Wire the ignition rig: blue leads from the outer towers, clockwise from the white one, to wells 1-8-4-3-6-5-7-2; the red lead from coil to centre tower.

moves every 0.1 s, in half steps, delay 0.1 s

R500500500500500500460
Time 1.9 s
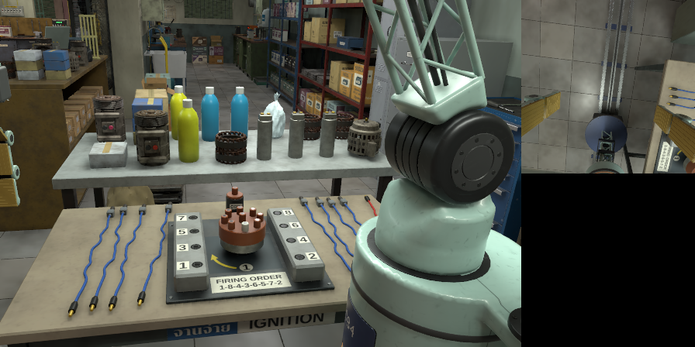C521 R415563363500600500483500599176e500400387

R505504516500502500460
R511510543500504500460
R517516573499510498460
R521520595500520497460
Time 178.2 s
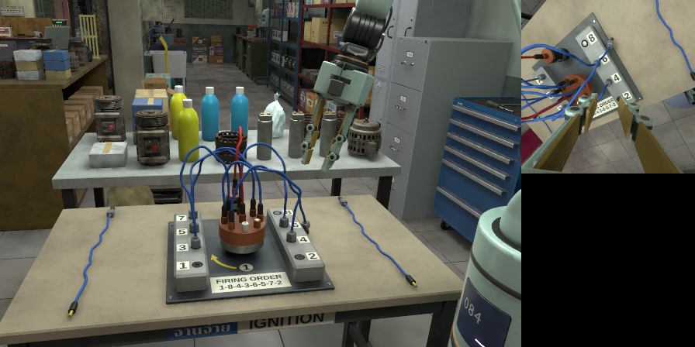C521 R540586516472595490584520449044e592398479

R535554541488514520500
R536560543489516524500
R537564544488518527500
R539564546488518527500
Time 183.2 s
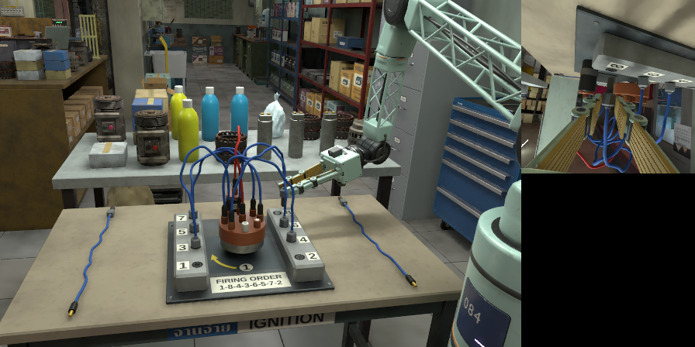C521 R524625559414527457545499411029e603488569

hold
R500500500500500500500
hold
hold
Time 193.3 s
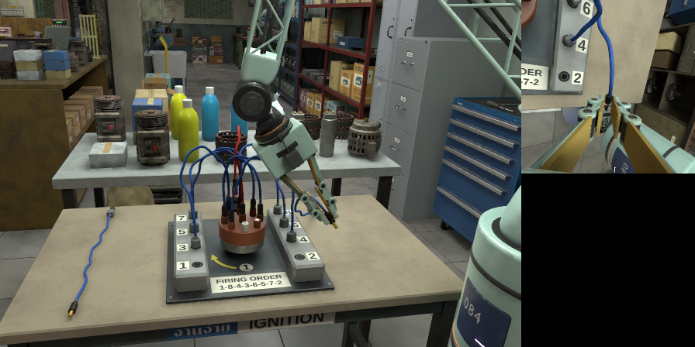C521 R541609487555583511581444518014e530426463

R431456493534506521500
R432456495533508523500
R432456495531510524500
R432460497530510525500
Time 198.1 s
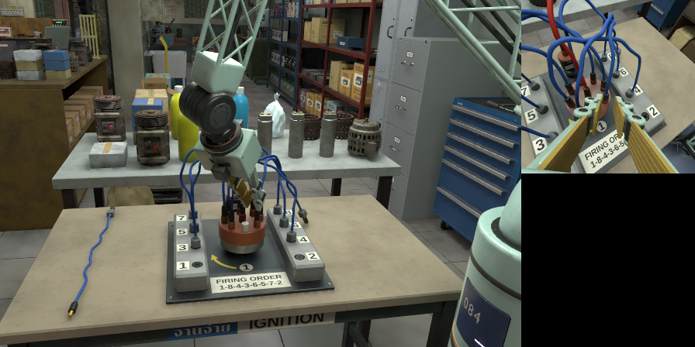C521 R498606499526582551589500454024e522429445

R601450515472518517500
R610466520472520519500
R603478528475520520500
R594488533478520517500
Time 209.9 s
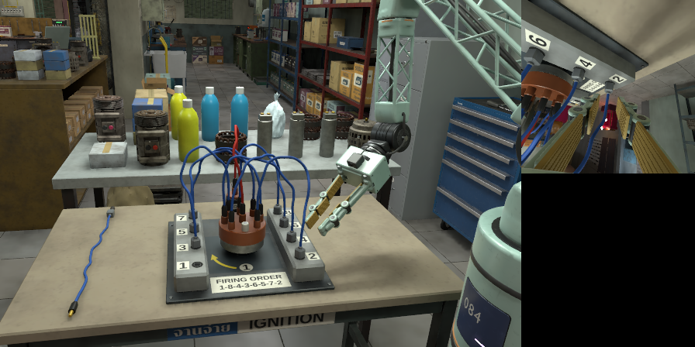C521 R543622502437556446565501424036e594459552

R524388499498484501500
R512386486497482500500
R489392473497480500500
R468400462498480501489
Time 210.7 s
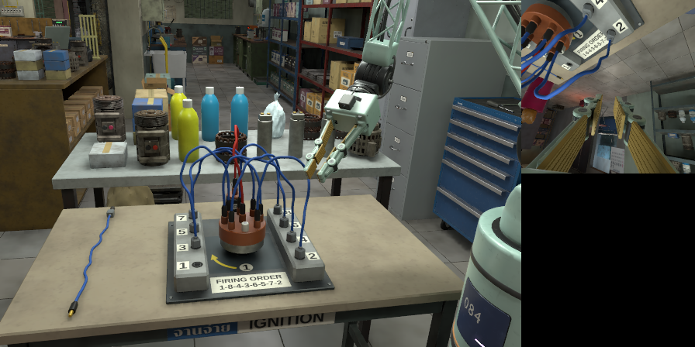C521 R534584493452558434581500441025e591422519

R389500452497482505500
R390502454497484505500
R390502454498486504500
R389502455498486504500
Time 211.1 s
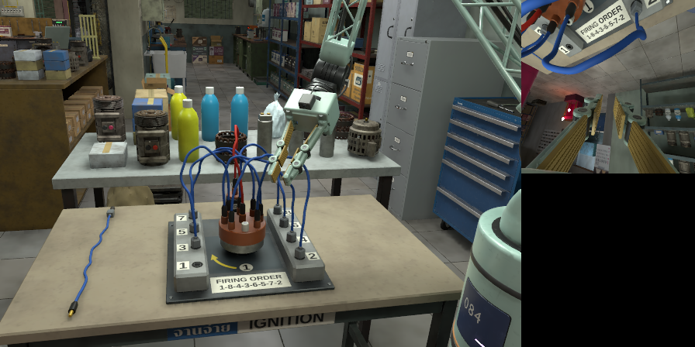C521 R512584483462557427589499454025e571425511

R389502455498486504500
R389502455500486503500
R389502452500486503500
R389504452498486504500
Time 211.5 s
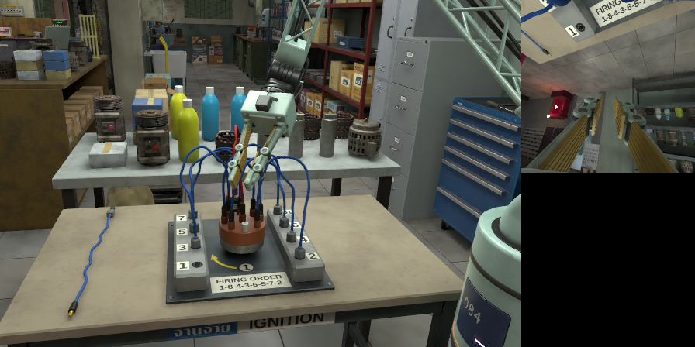C521 R489584474472557423594499466025e553430503

R389512455498486504500
R388518461498486504500
R390526464498486504500
R390538470501488504500
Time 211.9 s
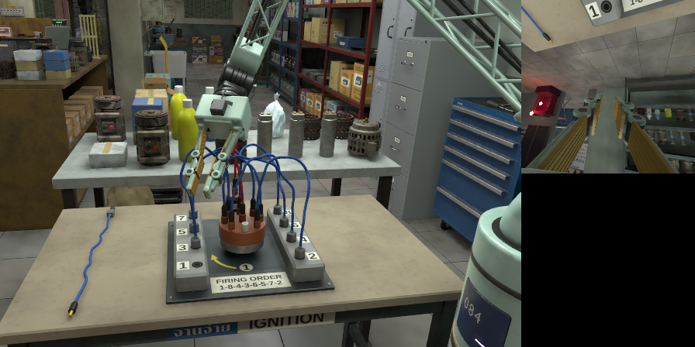C521 R467587466483557420598499478025e536438495

R393550474501488504500
R397556479498486504500
R399564485498486504500
R400568487498488504500
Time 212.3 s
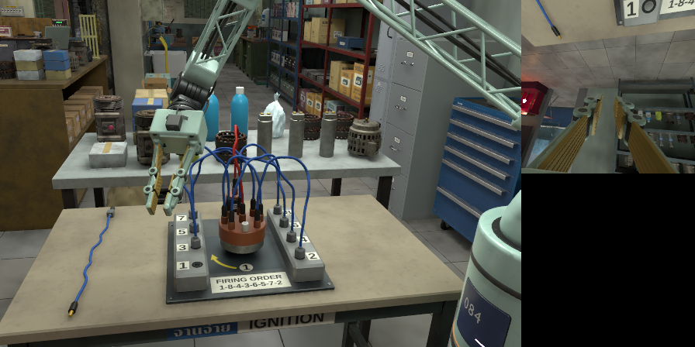C521 R446597461494557418600499491025e518455491

R402568485499488506500
R400570487501488504500
R402570485500488503500
R405568486500488503500
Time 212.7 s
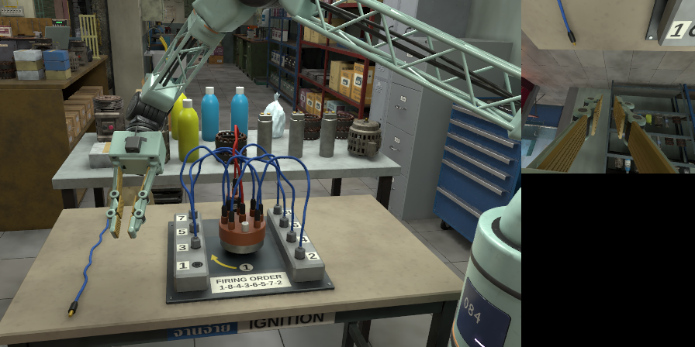C521 R425610459504557418600499504025e502479489

R413566487498490504500
R419562487499492506500
R427560488499496506500
R435562488498498504500
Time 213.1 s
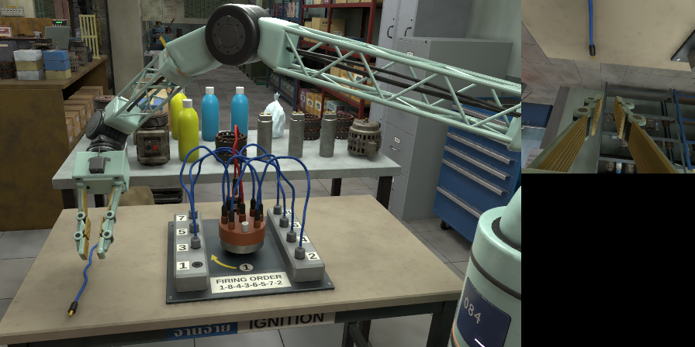C521 R408623457512558419599499514025e490508485

R440566488498500504500
R453568491498500504500
R470568491
R485554494
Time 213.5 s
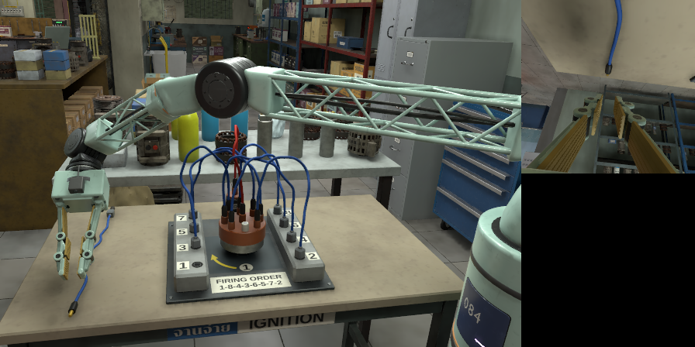C521 R398636456515558420598499518025e484535482

R495530497
hold
hold
R499502498
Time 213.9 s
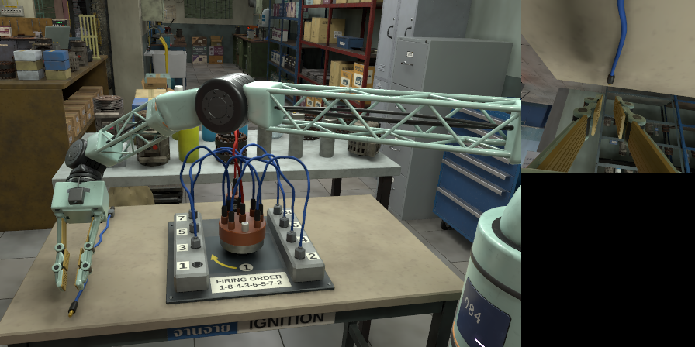C521 R397641455513557419599500516025e484543482

R498518501503502500500
R498534501
R498544501503504500500
R498544501
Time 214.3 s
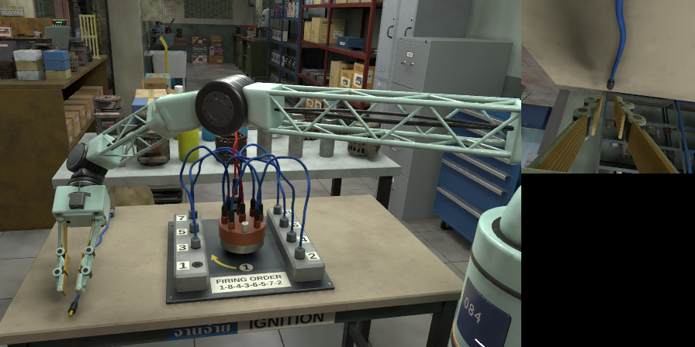C521 R396646456512558420599500515025e484544482

R501536502
R500532500
R500516500
R498504501
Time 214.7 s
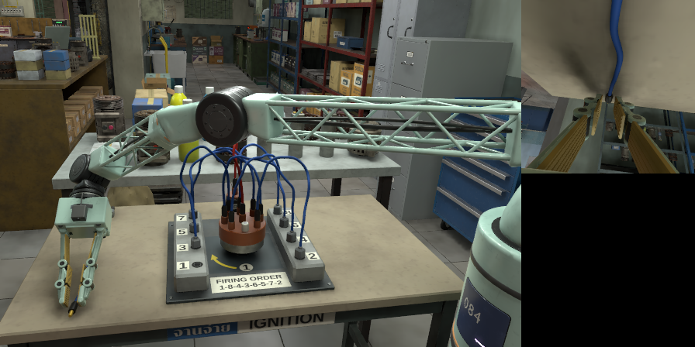C521 R396653456511558420599500514025e484551483

hold
R500500500500500500475
hold
hold
hold
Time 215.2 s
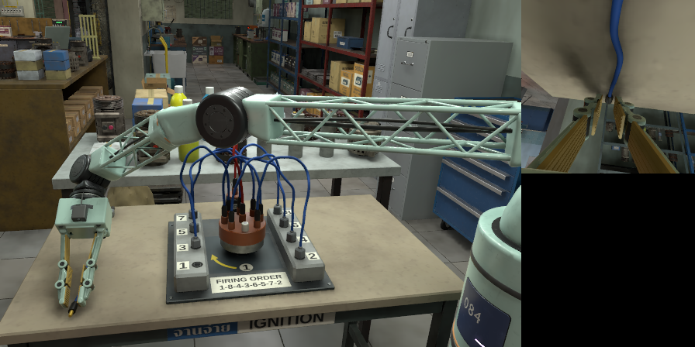C521 R396653456511558420599500514021e484551483

hold
hold
hold
hold
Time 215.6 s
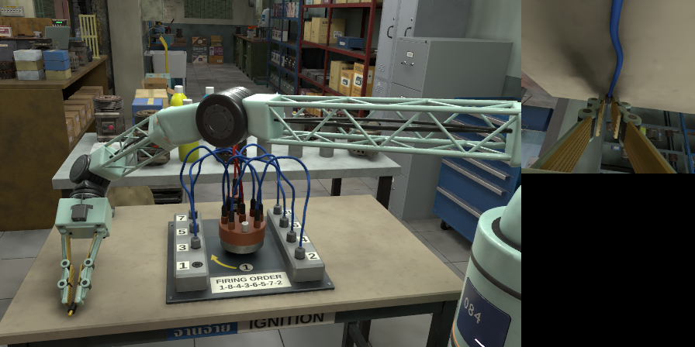C521 R396653456511558420599500514014e484551483

R500474500
R506446501
R524430511503500500500
R546434517504500499500
R557444521507500499500
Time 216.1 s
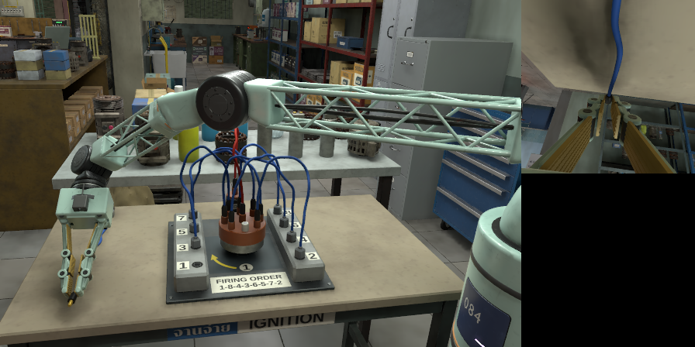C521 R398644456510558419599501513014e485538484

R559458520514500499500
R559472520522502498500
R560478519524502499500
R563480519530504499500
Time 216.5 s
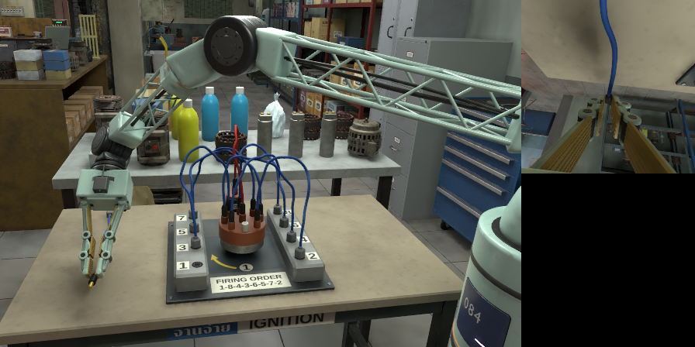C521 R410635460507564423600502510014e490510486

R564480521533504500500
R569478520537506499500
R573478522539508498500
R574478520540508496500
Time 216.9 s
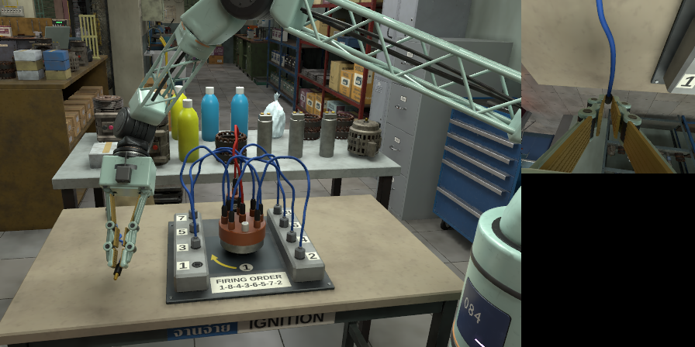C521 R423632465501578437600502504014e498481483

R576476522542508495500
R576476522543508494500
R575474525542508492500
R574472526544510491500
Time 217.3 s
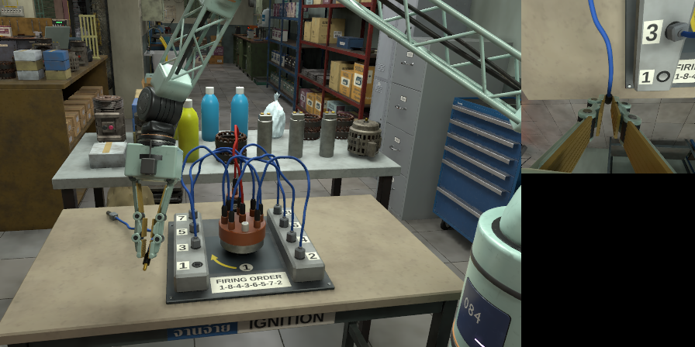C521 R439627469496592460600503496014e508456474

R571470526543510489500
R567468524541510491500
R561468526540510489500
R557468524538510490500
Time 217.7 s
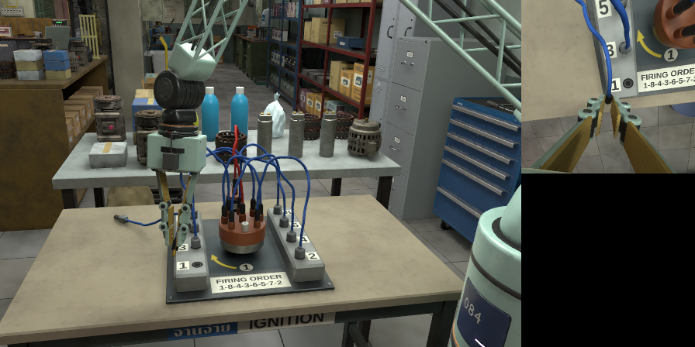C521 R454621475497599487599502488014e518439463

R553468525538510490500
R550468525535510490500
R548466526535510490500
R548466526537510489500
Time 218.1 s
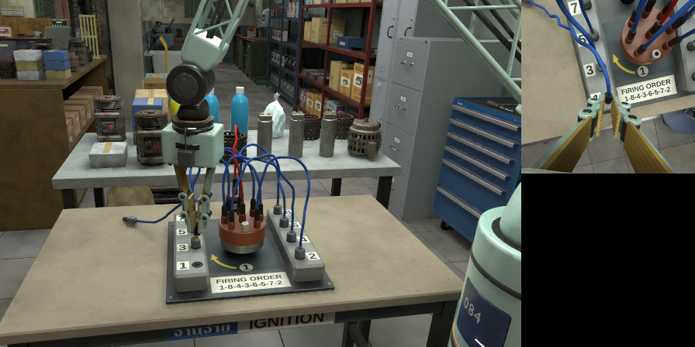C521 R466614480501599510598501481014e524429453

R551464529539512488500
R553464532540512486500
R556466540540512486500
R562474543542512485500
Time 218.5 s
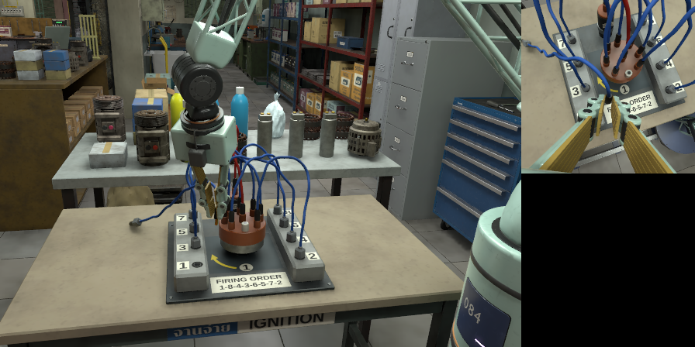C521 R477607486508594533597500474014e526424445

R557502550536510487500
R550532555528508491500
R534552550518506494500
R519552534
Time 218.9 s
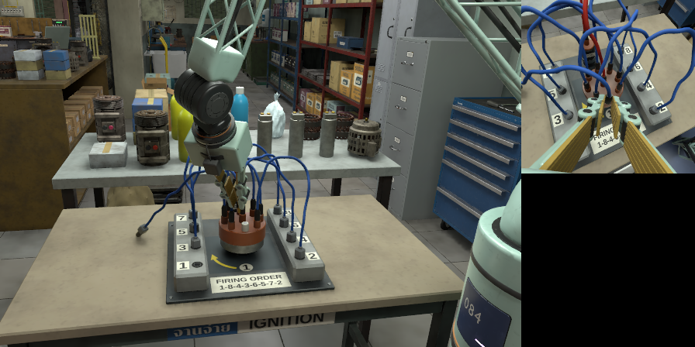C521 R489607495518583552595500468014e522428442

R505534516
hold
R500502500
hold
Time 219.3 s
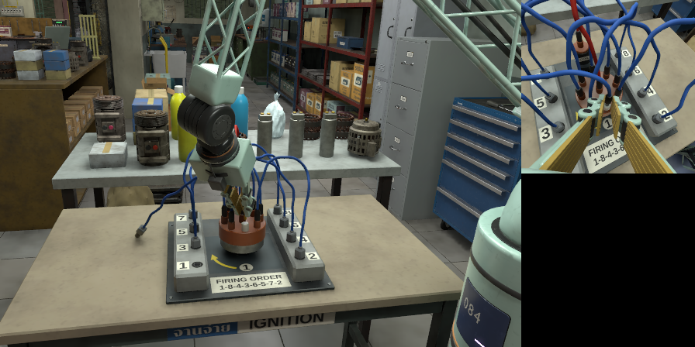C521 R492614500520581555594500466014e516435445

hold
hold
R498506501
R498514501
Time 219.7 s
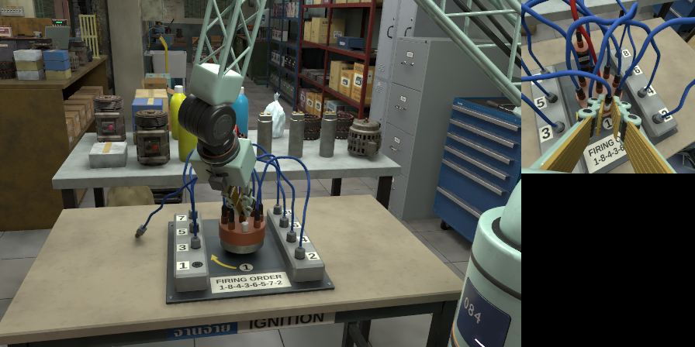C521 R492614500520581555594500467014e516435445

R500518500
R500520500
R500518500
R500520500
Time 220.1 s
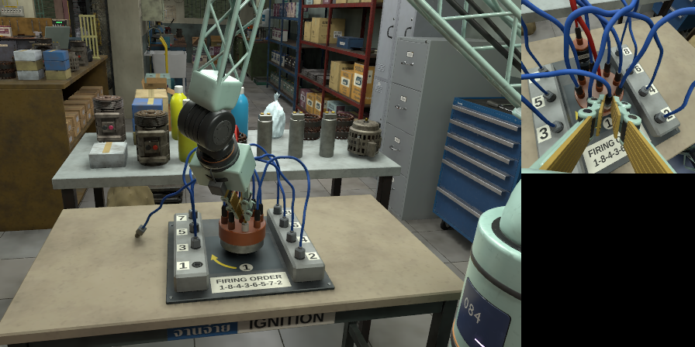C521 R492617500520581555594500467014e513438445

R500520503497500502500
R501522504494500502500
R502524506492500503500
R502528506
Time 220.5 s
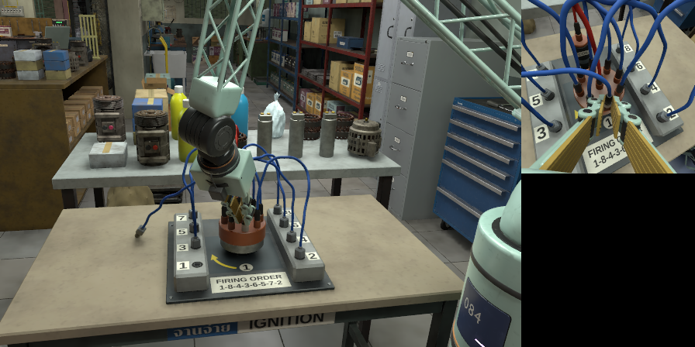C521 R492620500520582554594500466014e512440446

R502530506
R502526506
R500514503496500501500
R500500500498498501500
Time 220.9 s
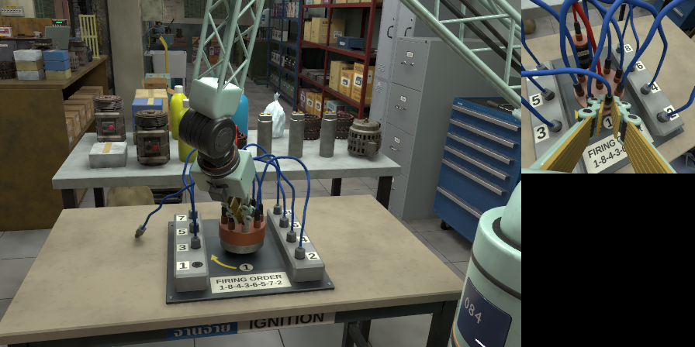C521 R492621500520581555594500466014e511440446

R500498500500500500500
hold
hold
hold
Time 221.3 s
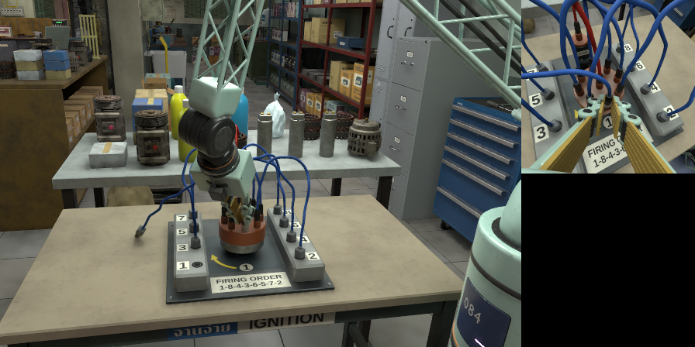C521 R491621500520582554594499466014e512440446

R500498500501498502510
hold
hold
hold
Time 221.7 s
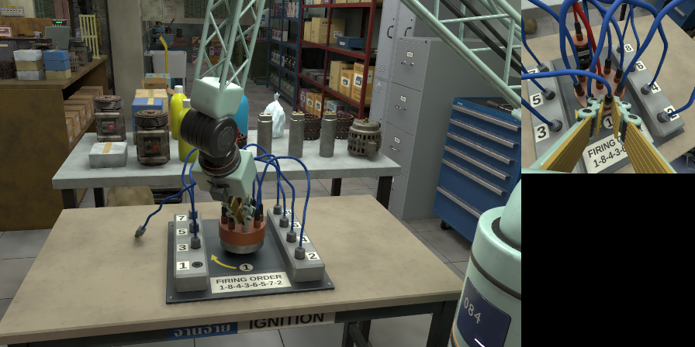C521 R492620500519581555594501467019e512439446

R499496498
R496476488
R489450473
R474426460497496500500
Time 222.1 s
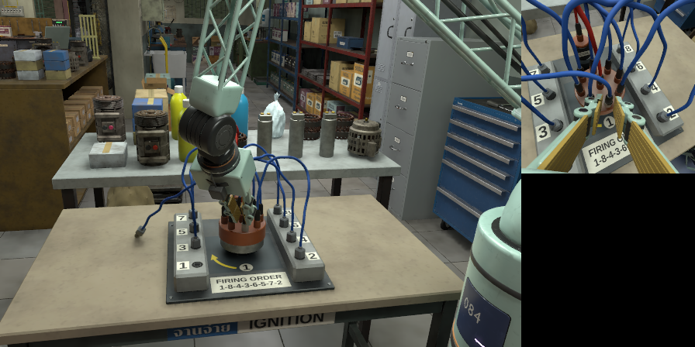C521 R491619499519581555594501467024e513438445

R455418456494492499500
R433434463490482500500
R413458477485472504520
R401484491481466505500
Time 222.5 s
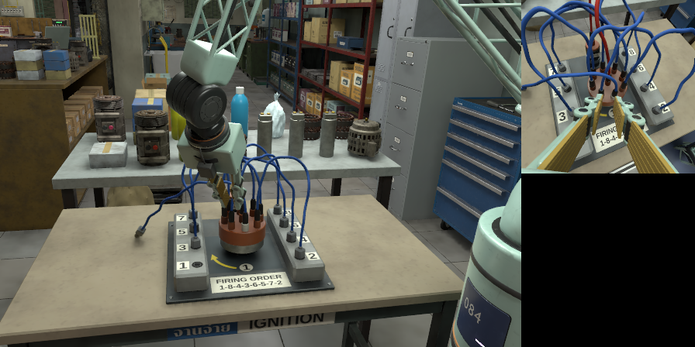C521 R482603491515583553596500474024e522427438

R397500502480464503500
R396512510480464503500
R397516517480464503500
R403518525480464503500
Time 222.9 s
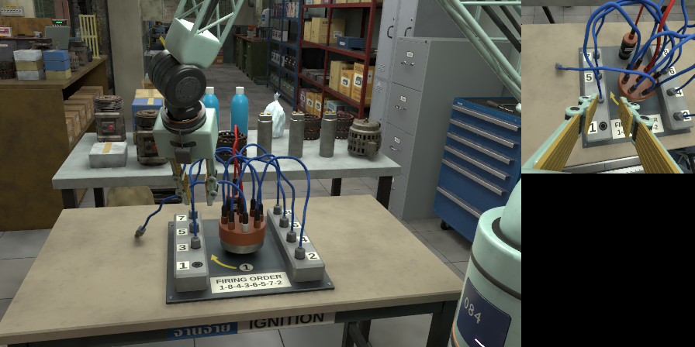C521 R462602490503590544600498497044e523427441

R410520535480466503500
R421522545481468502500
R431522551483468501500
R436524558484470502500
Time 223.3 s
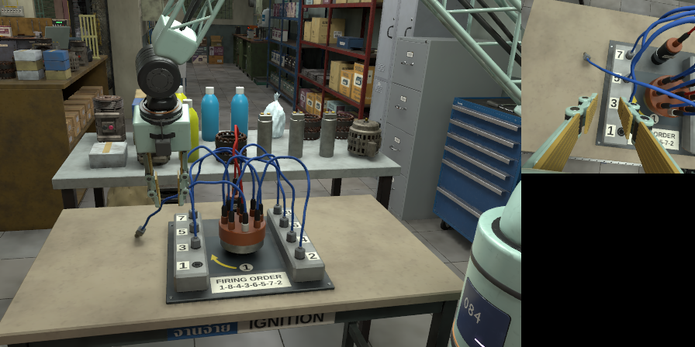C521 R444606496496595530598498521044e519433451

R442526566484470500500
R447528572484470500500
R448532576485468497500
R447534582485468497500
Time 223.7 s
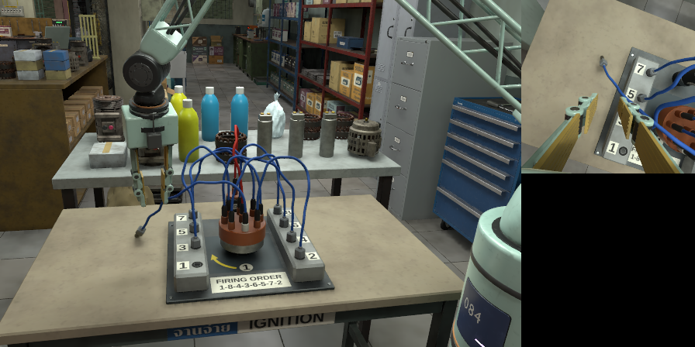C521 R431611508494598518591498541044e514443464

R444542584485468497500
R447554585486468495500
R458564566490476497500
R472570539496488501500
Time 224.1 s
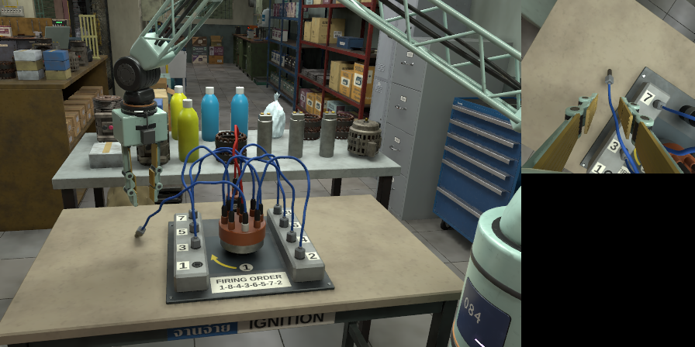C521 R420619525497600505579499561044e507462480

R490552516500496503500
R497524505
hold
hold
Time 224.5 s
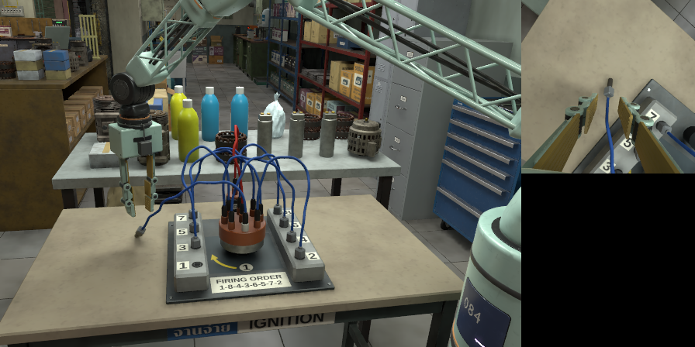C521 R417629530498600502575500566044e503474486

R500502500503500500487
R497510500502494493500
R492516496502488483500
R486520495505484473500
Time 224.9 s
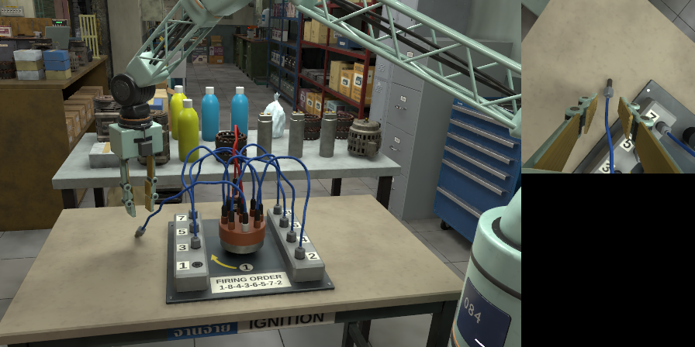C521 R417629530499600503574499567044e502474485

R486520495508480468500
R486520495513478467500
R488522494514476469500
R489522493517476469500
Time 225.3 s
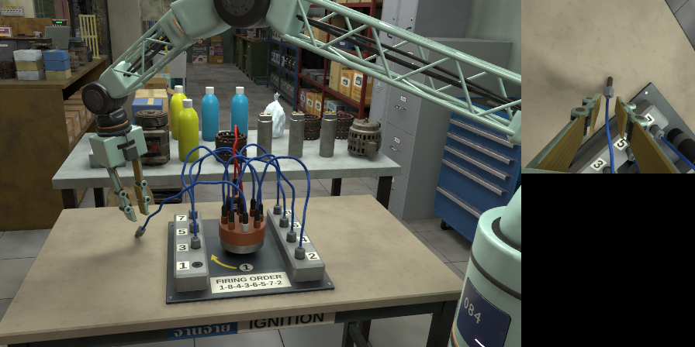C521 R414633529518598508563482576031e493492481

R491522495517476469500
R492522496519474470500
R495524497519474472500
R503530500518478478500
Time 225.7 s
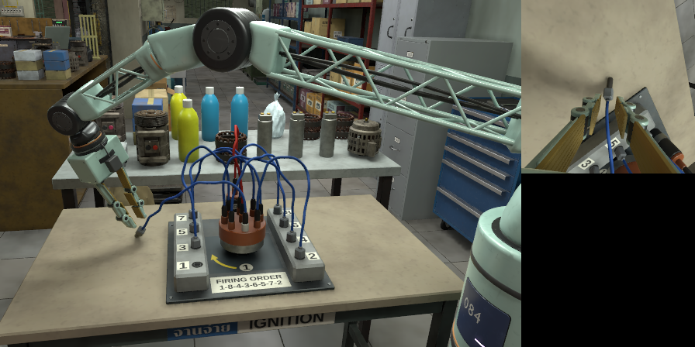C521 R412637528535591522543464583031e484512473

R511540507515484483500
R515540513508490491500
R514534512
R509518508
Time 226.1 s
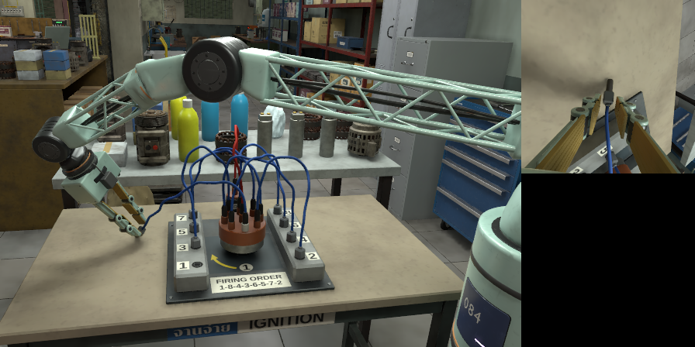C521 R413645529542584534528452583031e480524468

hold
R500498500
R500498500501500502469
R500500500
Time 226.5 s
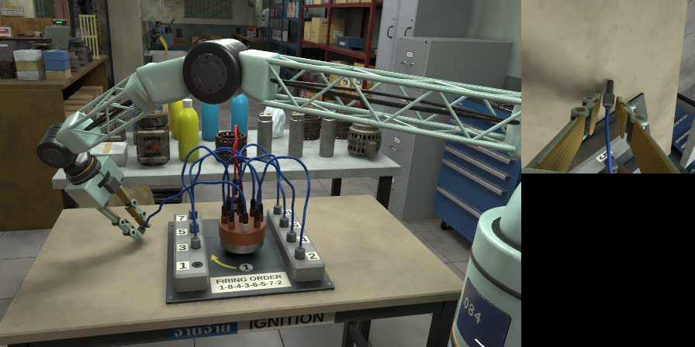C521 R415647530542584535527452583031e480524468

hold
hold
hold
hold
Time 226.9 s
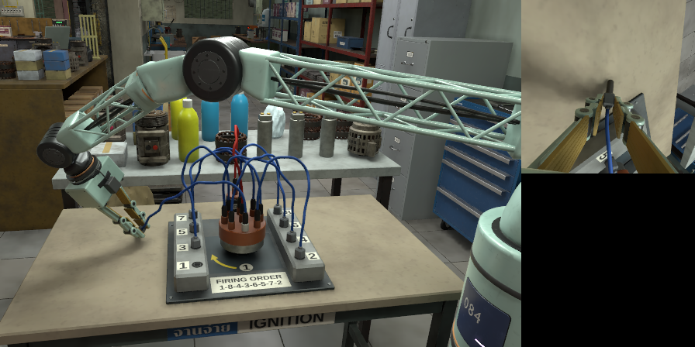C521 R415647530541584535528451583021e480523468

hold
hold
R496476495
R495452487499500498500
R506434465493496495500
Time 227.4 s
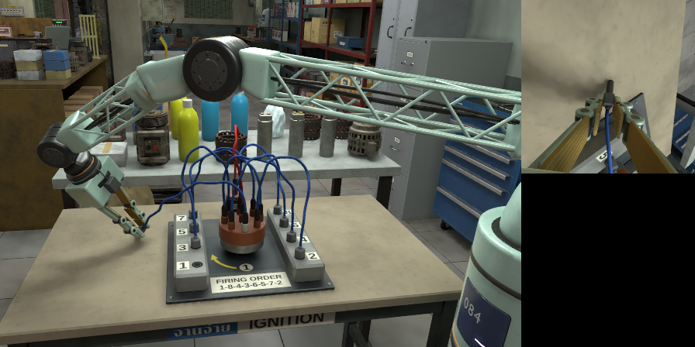C521 R414646530542584535528451583020e480522468

R525440447490490490500
R543458438483486485500
R555480434478484482500
R561494435474482477500
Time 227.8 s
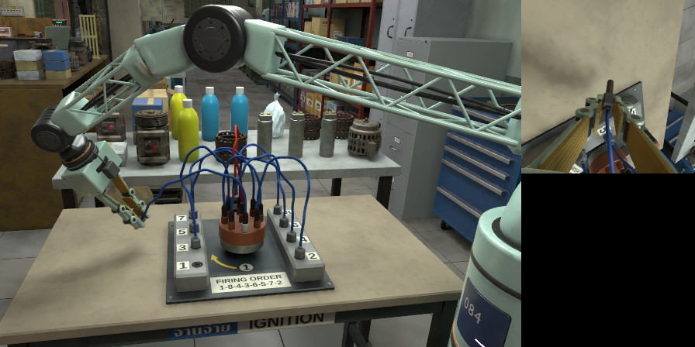C521 R419634520543584534519455587020e482507463

R560490430475482474500
R557482430476482473500
R554476430478482472500
R552466426479484470500
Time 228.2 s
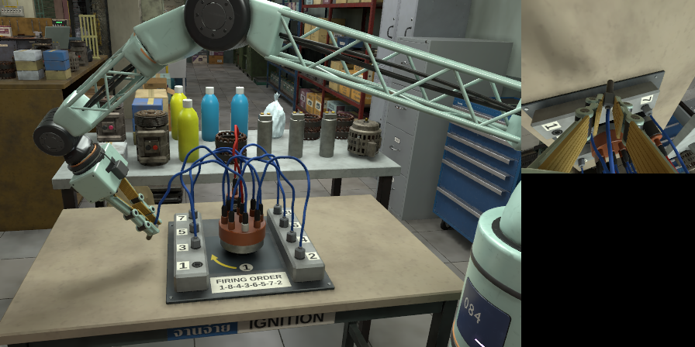C521 R431632506551581528499468595020e483498458

R549462426481484469500
R549458426483486468500
R549458426484486467500
R556466426486486465500
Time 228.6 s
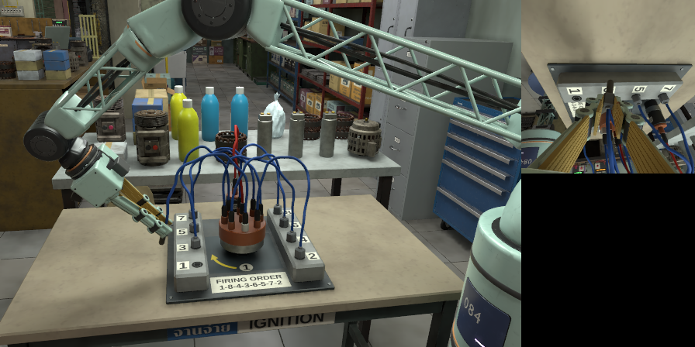C521 R441624491562574525482482597020e483493451

R564480429487486464500
R569508451491492472500
R566534477494496482500
R550546496
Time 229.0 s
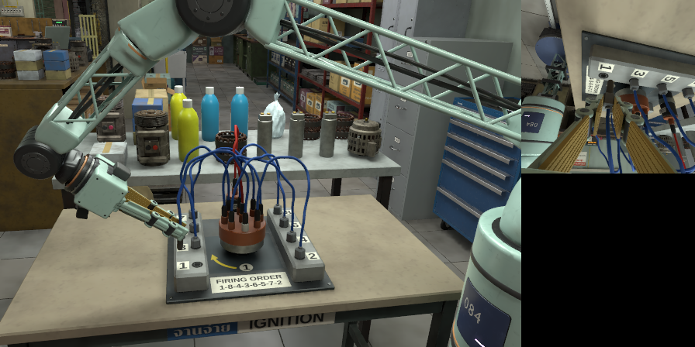C521 R454620478574562527469495595020e482492442

R534542504498502497500
R515524506
R505508503
hold
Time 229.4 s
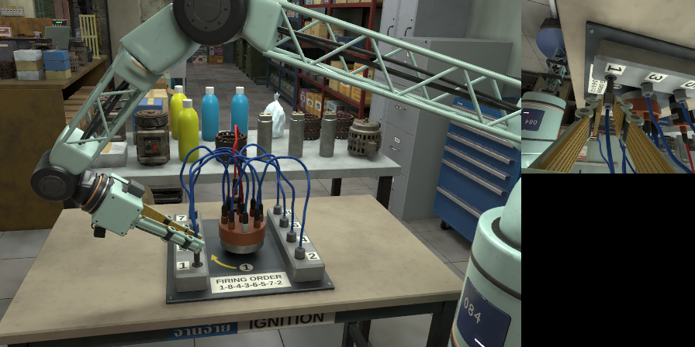C521 R462628478577559526469498595020e481495443

hold
hold
R500504500
R500508500502500499500
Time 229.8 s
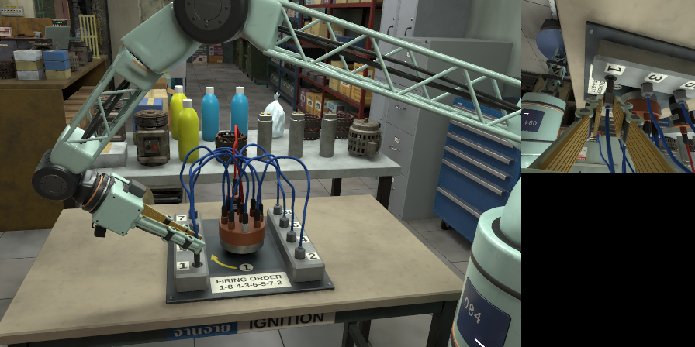C521 R462628478576559526469498595020e481494443

R500512500
R500516500
R500520500
R500520500
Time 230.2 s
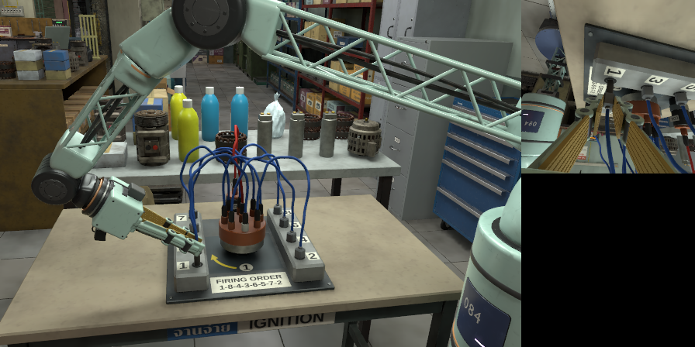C521 R462630478577559527469497595020e480497443

R498520501
R500518500
R501522502
R501526502500500503500
